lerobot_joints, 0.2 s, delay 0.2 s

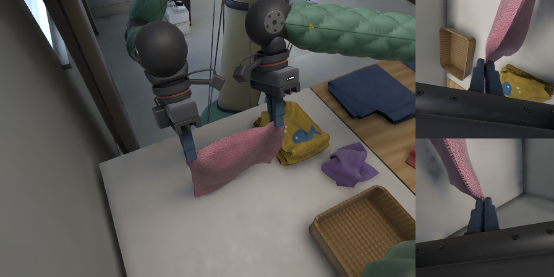R joints 22 20 -18 110 31 -91 -92, 795 -170 286, 45 27 -85, 73 43 53, 2. L joints 59 27 -82 115 32 -108 19, 685 14 285, 45 27 -85, -73 -43 -53, 5. Torso joints 936. Base. Camera 1041 -117 716, -56 -4 -83, -10 99 2
{"right_j1.pos": 22.2, "right_j2.pos": 19.5, "right_j3.pos": -18.2, "right_j4.pos": 110.3, "right_j5.pos": 30.7, "right_j6.pos": -91.1, "right_j7.pos": -92.3, "right_grip.pos": 2, "left_j1.pos": 59.3, "left_j2.pos": 26.6, "left_j3.pos": -81.6, "left_j4.pos": 115.0, "left_j5.pos": 32.3, "left_j6.pos": -108.2, "left_j7.pos": 19.1, "left_grip.pos": 4, "t1.pos": 935.6, "forward.pos": 0.0, "left.pos": 0.0, "turn_left.pos": 0.0}

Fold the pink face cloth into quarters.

{"right_j1.pos": 22.2, "right_j2.pos": 19.5, "right_j3.pos": -18.2, "right_j4.pos": 110.3, "right_j5.pos": 30.7, "right_j6.pos": -91.0, "right_j7.pos": -92.4, "right_grip.pos": 0, "left_j1.pos": 59.3, "left_j2.pos": 26.6, "left_j3.pos": -81.7, "left_j4.pos": 115.0, "left_j5.pos": 32.2, "left_j6.pos": -108.2, "left_j7.pos": 19.1, "left_grip.pos": 4, "t1.pos": 935.6, "forward.pos": 0.0, "left.pos": 0.0, "turn_left.pos": 0.0}
